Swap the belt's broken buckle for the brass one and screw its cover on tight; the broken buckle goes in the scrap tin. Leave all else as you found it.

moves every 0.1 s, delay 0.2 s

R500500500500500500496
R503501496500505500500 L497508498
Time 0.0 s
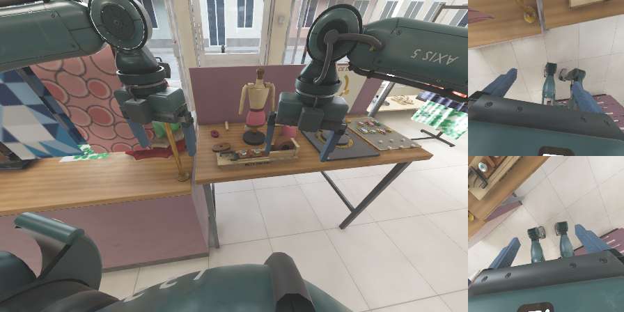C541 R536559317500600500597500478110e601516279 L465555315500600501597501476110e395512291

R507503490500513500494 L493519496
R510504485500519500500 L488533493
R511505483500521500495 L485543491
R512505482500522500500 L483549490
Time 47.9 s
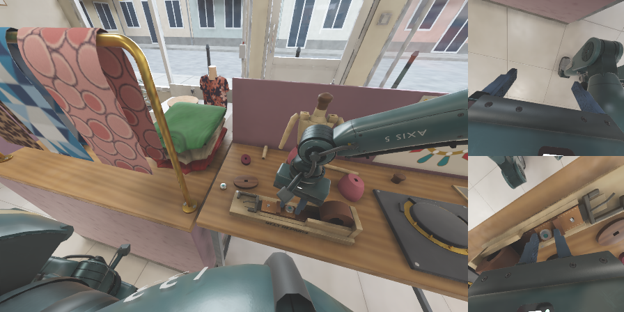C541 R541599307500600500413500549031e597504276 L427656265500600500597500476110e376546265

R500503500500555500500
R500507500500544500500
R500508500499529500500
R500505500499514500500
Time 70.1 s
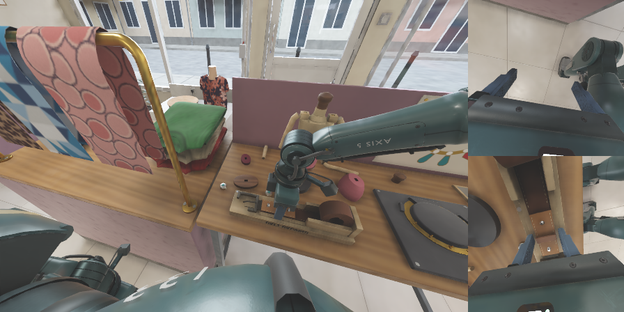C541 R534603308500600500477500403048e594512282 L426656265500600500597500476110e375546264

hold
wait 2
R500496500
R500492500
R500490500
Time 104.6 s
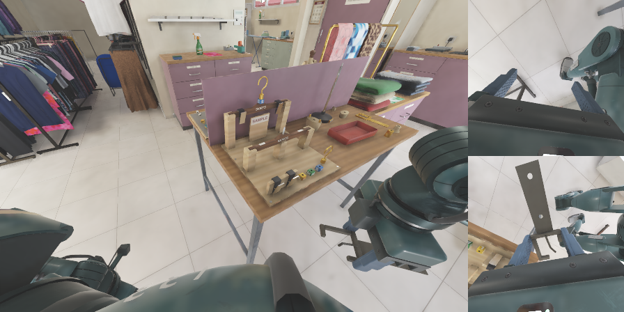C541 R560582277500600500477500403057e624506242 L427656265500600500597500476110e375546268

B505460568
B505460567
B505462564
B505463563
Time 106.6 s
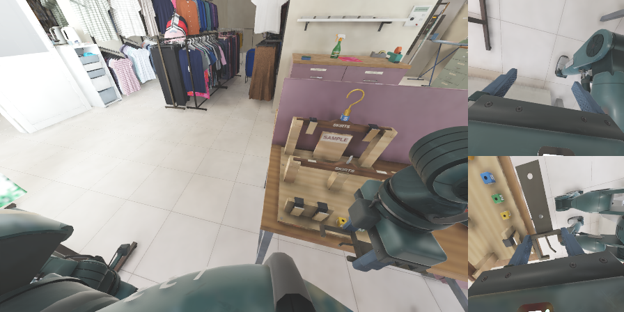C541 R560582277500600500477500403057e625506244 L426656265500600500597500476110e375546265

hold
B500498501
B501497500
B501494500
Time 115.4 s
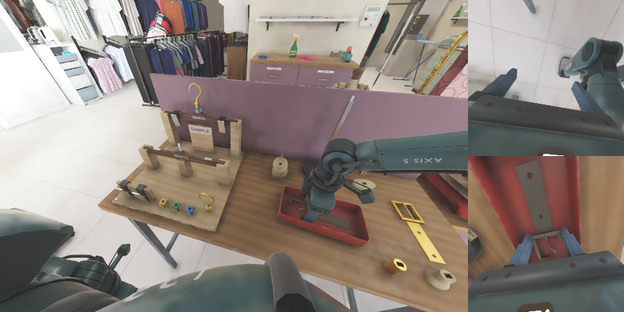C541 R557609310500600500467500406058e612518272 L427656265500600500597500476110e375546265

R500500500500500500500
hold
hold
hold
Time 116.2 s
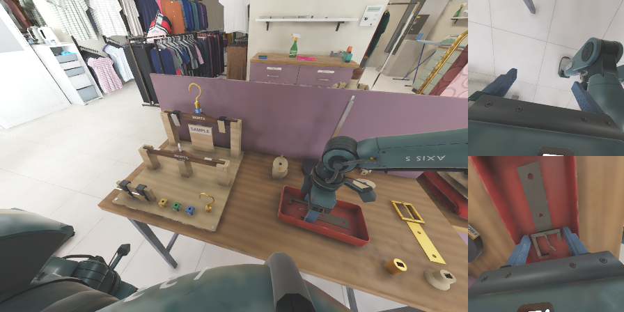C541 R557607310500600500467500406065e612517272 L426656265500600500597500476110e375546264

R521470497500512500500
R536481496500520500500e519492471
R547491495500525500500e523499468
R549497494500526500503e526512468
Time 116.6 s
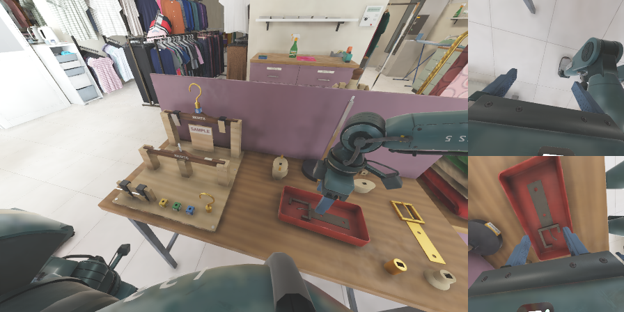C541 R564593310500600500456500410065e616512265 L427656265500600500597500476110e376546265

R550501494500527500500e526518467
R550501494499527500500e523521468
R551500494499528499500e520519468
R550501493500528499500
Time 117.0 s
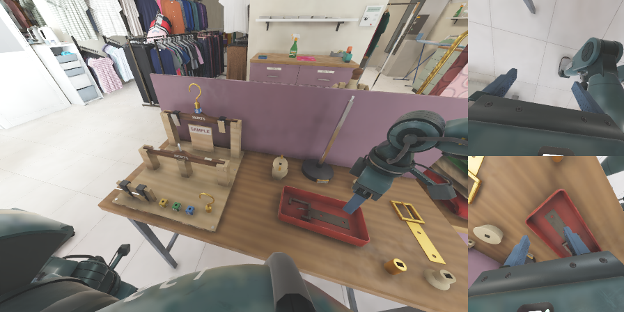C541 R584591308499600500425500434068e627515251 L426656265500600500597500476110e375546265

R550501494500527499500e513517472
R551500494500527500503
R551500494500528500500
R549500494500527499500
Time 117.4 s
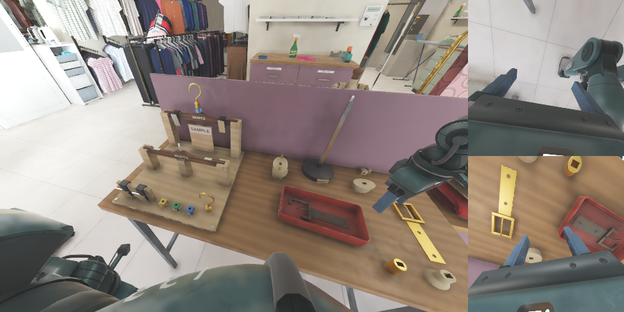C541 R606591306500600500405500469069e634523239 L427656265500600500597500476110e375546264

R546500494499525499500
R541500495500522500500
R530500496500516500500
R520500498500511499500
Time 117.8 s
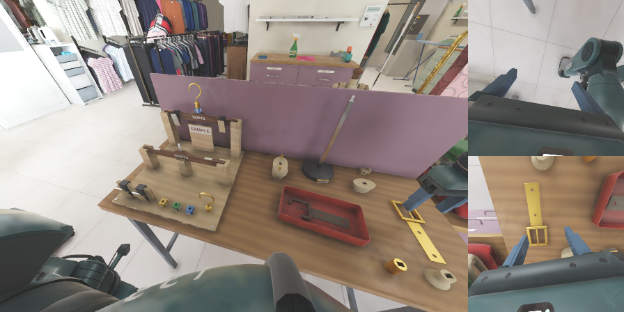C541 R626591304500600500400500507071e637527231 L427656265500600500597500476110e375546264

R510500499
hold
R500500500500500500500
hold
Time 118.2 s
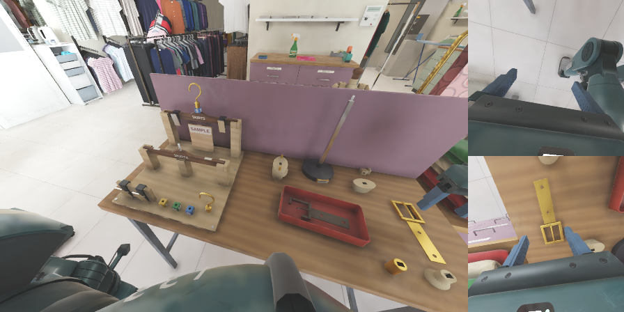C541 R634591303500600500402500520071e637529228 L427656265500600500597500476110e375546264

R499502501500500500497
R497511504
R495522508500499500497
R495531508
R496535506
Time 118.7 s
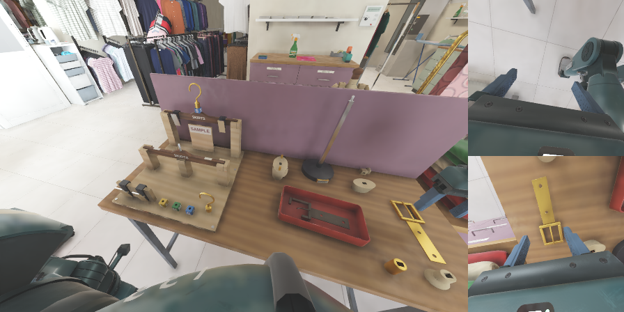C541 R633594305500600500402500520066e637529229 L427656265500600500597500476110e375546264

R498530503
R499522501
R500512500
hold
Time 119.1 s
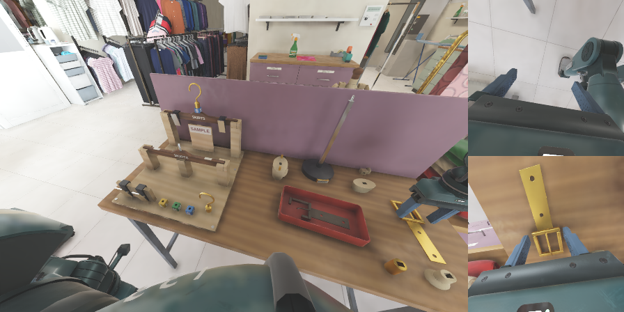C541 R631607307500600500402500520065e637532234 L427656265500600500597500476110e375546264

hold
R500499500500500500474
hold
hold
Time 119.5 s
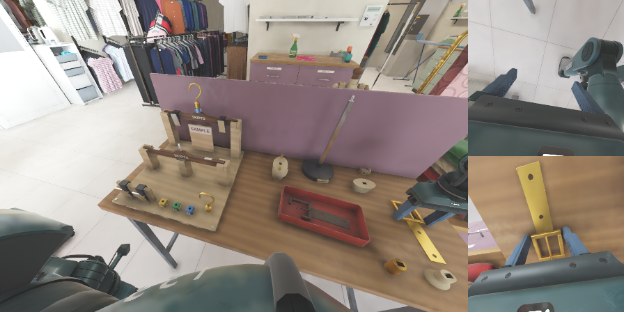C541 R631609307500600500402500520065e637533235 L427656265500600500597500476110e375546264

hold
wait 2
R500489500
R500477501
R499465501
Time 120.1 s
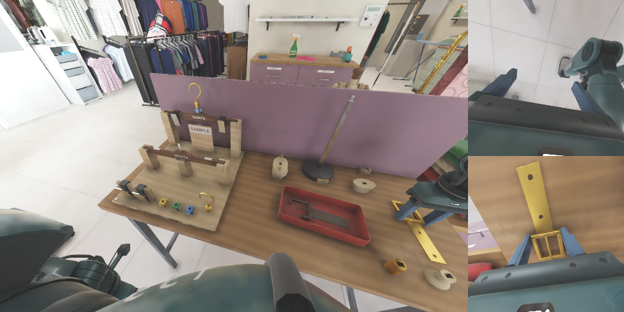C541 R631609307500600500402500520057e637532235 L427656265500600500597500476110e375546264

R499460500
R499456499500499500500
R495458498500497500500
R481468493500489500500
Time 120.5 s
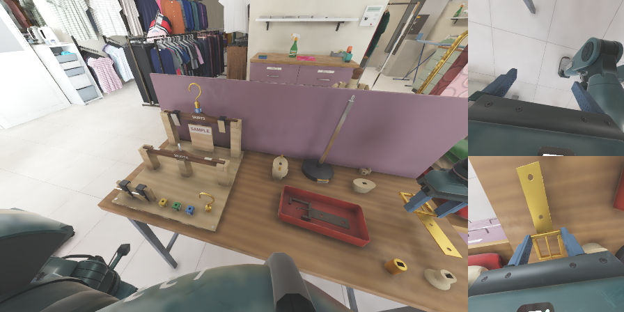C541 R631596307500600500402500520057e637530232 L426656265500600500597500476110e375546264

R467479487500480500500
R457490483500474500500
R453496482499471500500
R452500482499470500500e500497498
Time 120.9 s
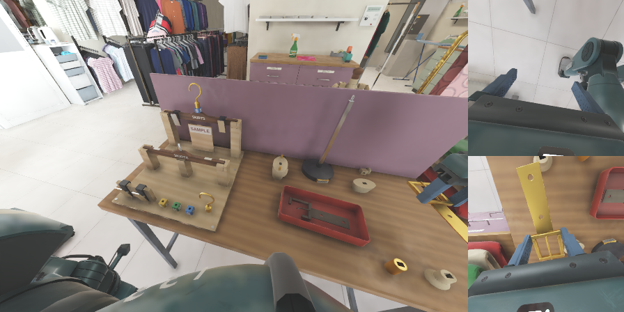C541 R624583304500600501400500504057e637527229 L426656265500600500597500476110e375546264

R451500482500470501500e499495500
R452500481500470501500e499495502
R452500481500470501500e498495507
R452500482500471501500e496493513
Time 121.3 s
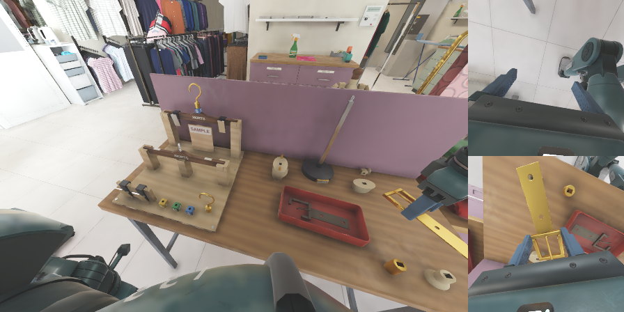C541 R604582295501600500407501462057e637527227 L426656265500600500597500476110e375546264

R452500482499471500500e496491517
R451499482500470500500e493488522
R452499482500471501500
R456500483500473501500
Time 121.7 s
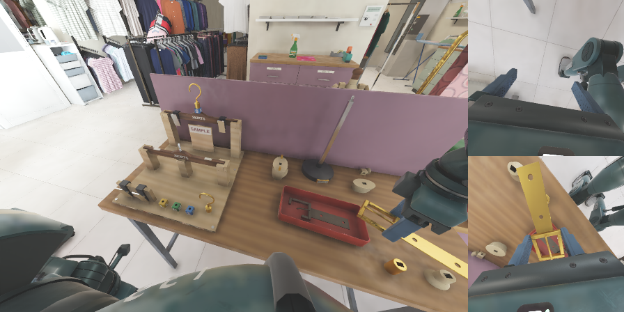C541 R584582287501600500432501426057e636524232 L426656265500600500597500476110e375546265

R461500485499477500500
R470500489499482500500
R480499493500488501500
R490500496500494501500
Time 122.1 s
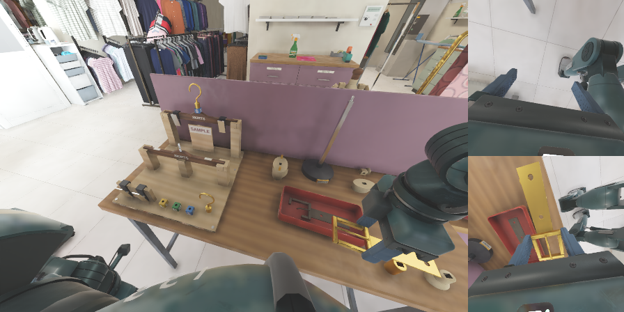C541 R568582280500600501462501407057e631518243 L426656265500600500597500476110e375546265

hold
hold
hold
hold
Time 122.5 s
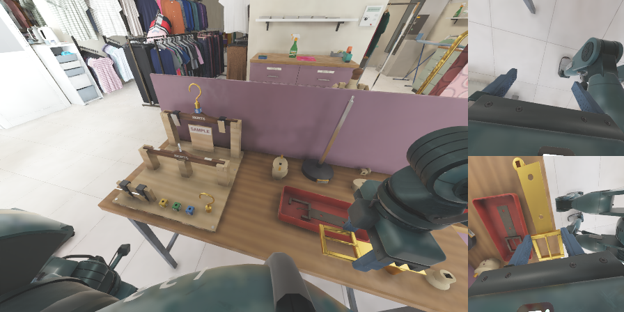C541 R560582277500600500477500403057e629517248 L427656265500600500597500476110e375546265

B500502500
B499505500
B498509500
B498511500
R500499500 B498513500
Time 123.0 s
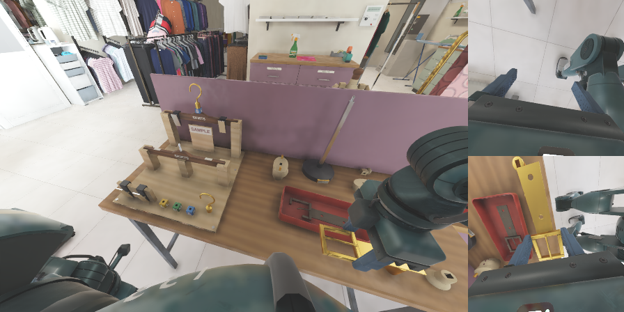C541 R560582277500600500477500403057e629517248 L426656265500600500597500476110e375546265

B497516500
B497519500
B497521500
B496523500
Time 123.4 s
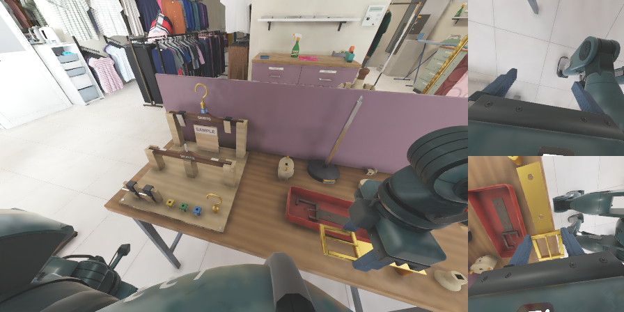C541 R560582277500600500477500403057e628517247 L426656265500600500597500476110e374546265

B495526500
B495528500
B495530500
B495532500
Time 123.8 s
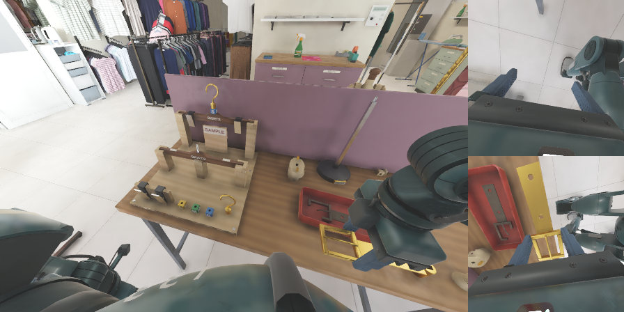C541 R560582277500600500477500403057e629517247 L426656265500600500597500476110e375546265

B494533500
B494534500
B494536500
B494537500
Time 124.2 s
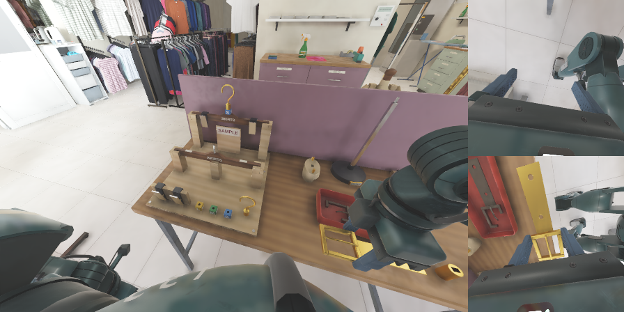C541 R560582277500600500477500403057e627517248 L426656265500600500597500476110e374546265

B493538500
B493540500
B493540500
B493541500
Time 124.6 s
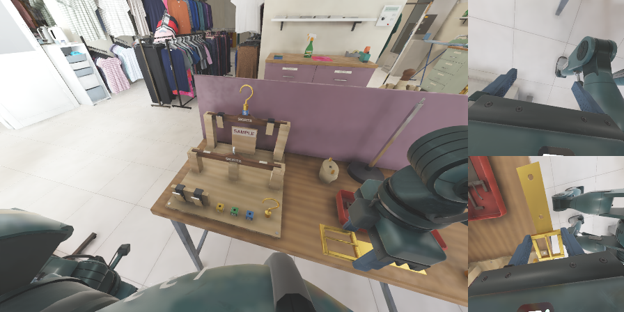C541 R560582277500600500477500403057e629517247 L426656265500600500597500476110e375546265

B493541500
B493541500
B493541500
B493541500
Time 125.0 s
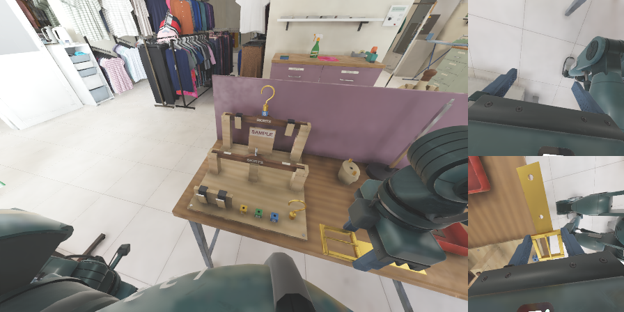C541 R560582277500600500477500403057e629517248 L427656265500600500597500476110e375546265

B493541500
B493540500
B493539500
B494538500
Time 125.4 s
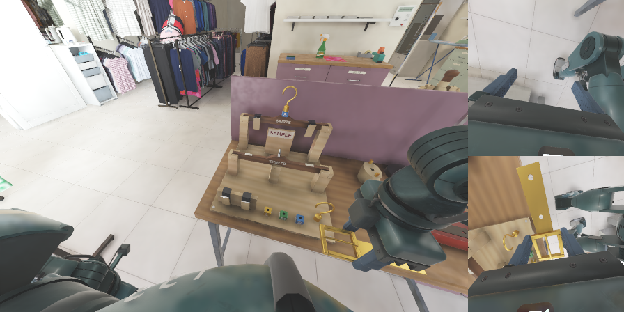C541 R560582277500600500477500403057e629517247 L427656265500600500597500476110e376546265

B494537500
B494535500
B494534500
B495532500
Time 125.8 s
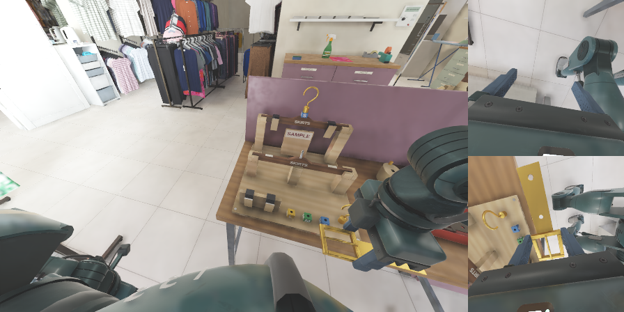C541 R560582277500600500477500403057e629517247 L427656265500600500597500476110e375546265

B495531501
B495528501
B495526500
B496524499
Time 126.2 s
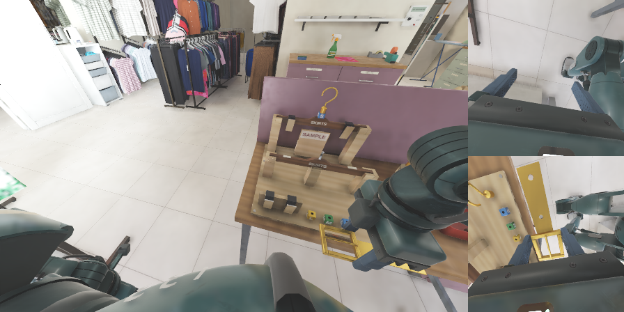C541 R560582277500600500477500403057e629517247 L427656265500600500597500476110e375546265

B496522500
B497520500
B497517500
B498514500
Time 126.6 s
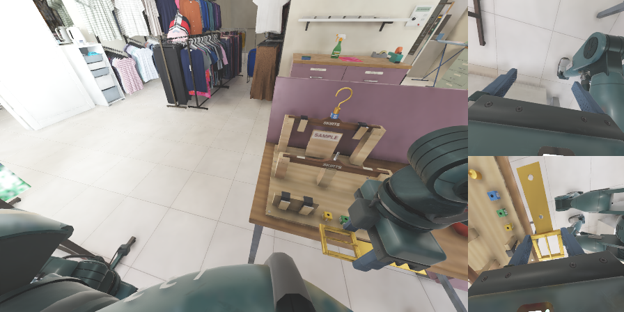C541 R560582277500600500477500403057e629517247 L427656265500600500597500476110e376546265

B498511500
B498509500
B499507500
hold
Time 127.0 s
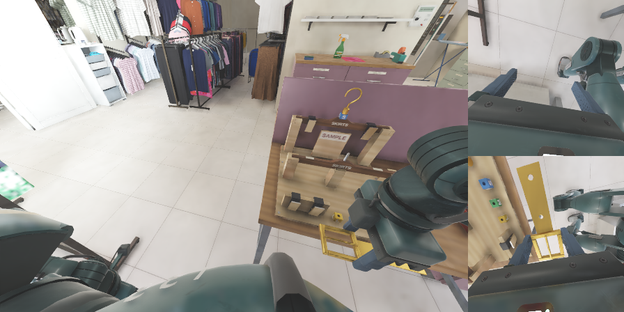C541 R560582277500600500477500403057e629517247 L427656265500600500597500476110e375546265

B500501499
B500502497
B500505493
B500507489
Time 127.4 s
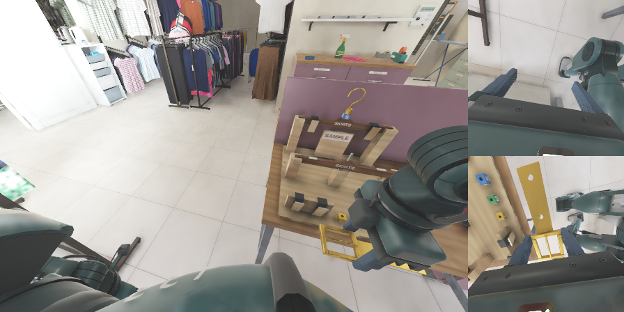C541 R560582277500600500477500403057e629517247 L427656265500600500597500476110e376546265

B499510485
B499512482
B500515478
B500517474
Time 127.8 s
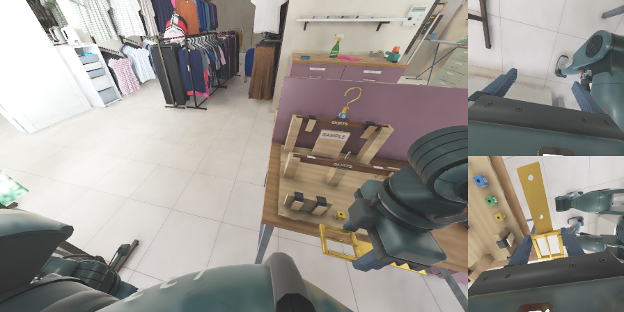C541 R560582277500600500477500403057e629517247 L426656265500600500597500476110e375546265

B500519470
B500521466
B500524463
B500526460
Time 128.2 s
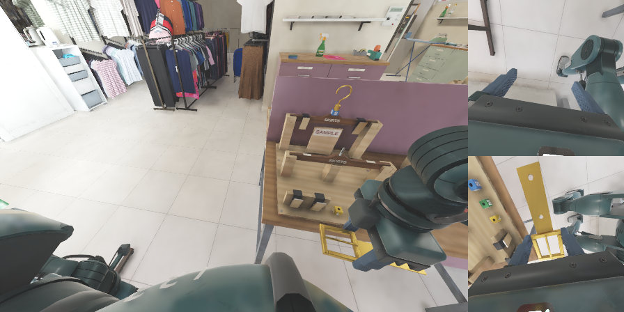C541 R560582277500600500477500403057e629517247 L426656265500600500597500476110e375546265

B500528457
B500529454
B500531452
B500533449
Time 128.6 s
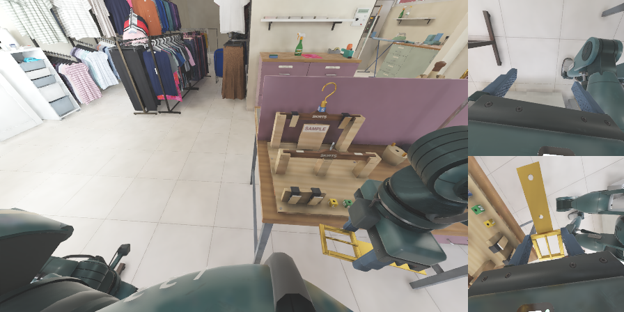C541 R560582277500600500477500403057e629517247 L427656265500600500597500476110e375546265

B501534447
B501535445
B501537442
B501538441
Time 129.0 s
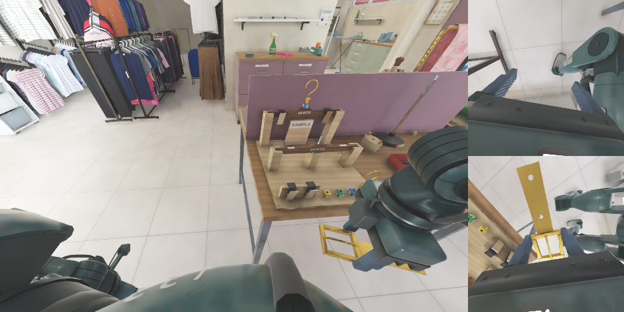C541 R560582277500600500477500403057e629517247 L427656265500600500597500476110e376546265

B501538440
B501540437
B501541437
B501541436
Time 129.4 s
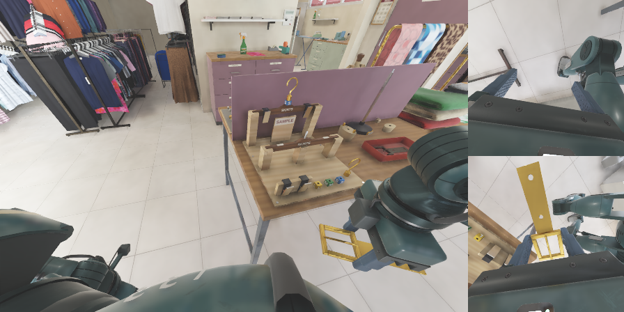C541 R560582277500600500477500403057e628517245 L427656265500600500597500476110e375546268

B501541436
B501541436
B501541436
B501540437
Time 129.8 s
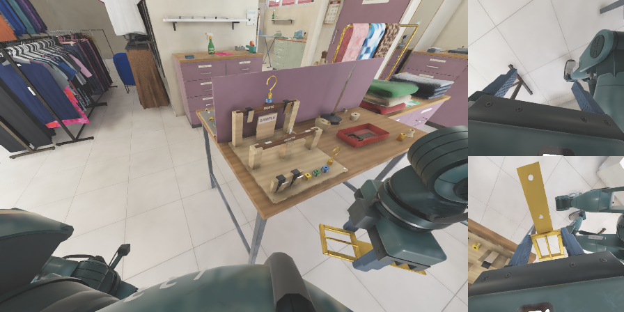C541 R560582277500600500477500403057e629517247 L426656265500600500597500476110e375546265

B501541436
B501541437
B501540438
B501539439
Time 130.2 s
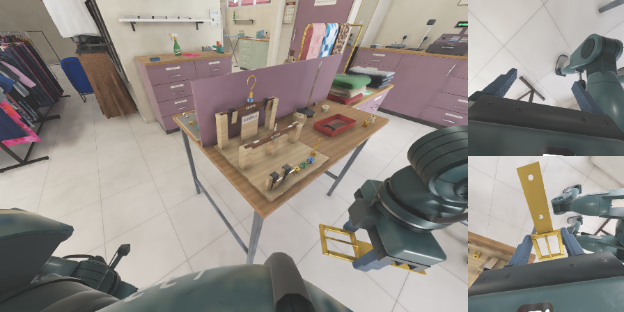C541 R560582277500600500477500403057e629517247 L426656265500600500597500476110e375546265

B500538440
B500536443
B501535445
B501535446
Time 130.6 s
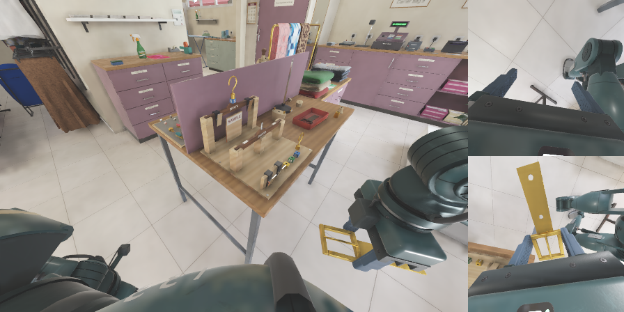C541 R560582277500600500477500403057e629517247 L427656265500600500597500476110e375546265

B500534448
B500531451
B500529453
B500528456
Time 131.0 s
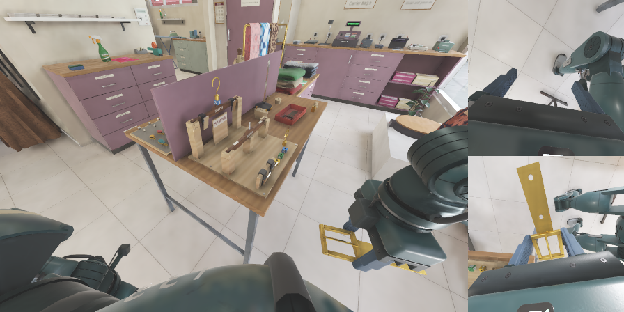C541 R560582277500600500477500403057e629517247 L427656265500600500597500476110e376546265

B500526460
B500524463
B500522466
B500520470
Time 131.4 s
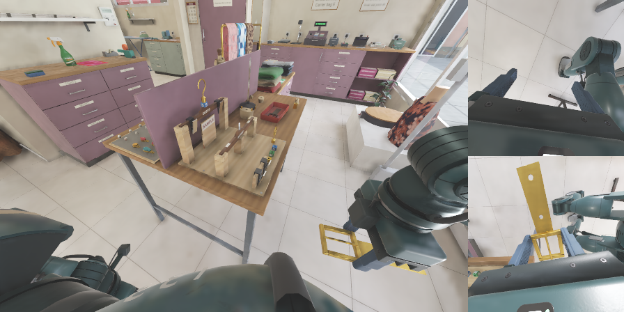C541 R560582277500600500477500403057e629517247 L427656265500600500597500476110e376546265

B500517473
B500515476
B500512480
B500510485
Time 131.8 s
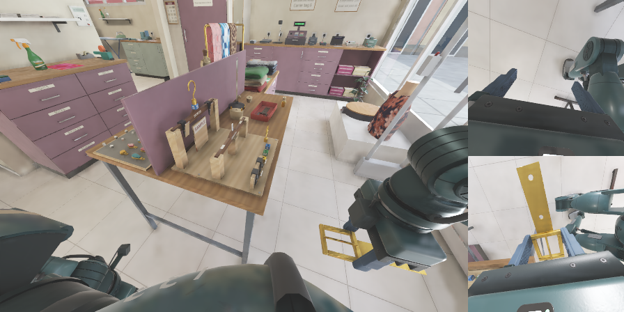C541 R560582277500600500477500403057e629517246 L427656265500600500597500476110e375546266

B500507489
B500505493
B500502496
B500501499
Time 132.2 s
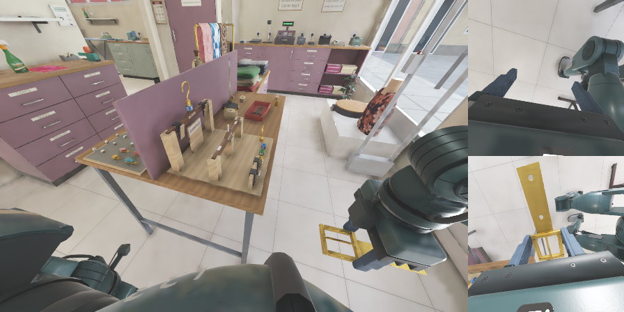C541 R560582277500600500477500403057e629517247 L427656265500600500597500476110e375546265

B500502500
B500504500
B500506500
B500507500
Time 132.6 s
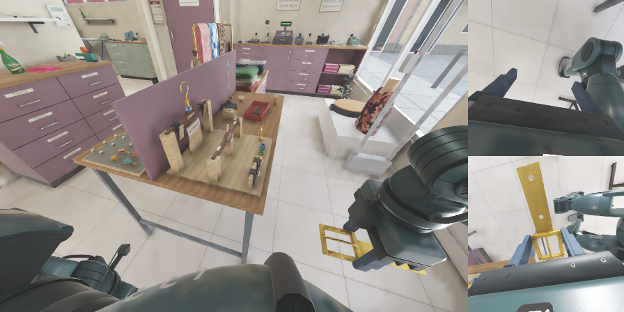C541 R560582277500600500477500403057e629517247 L426656265500600500597500476110e375546265

B500509500
B500511500
B500513500
B500514500
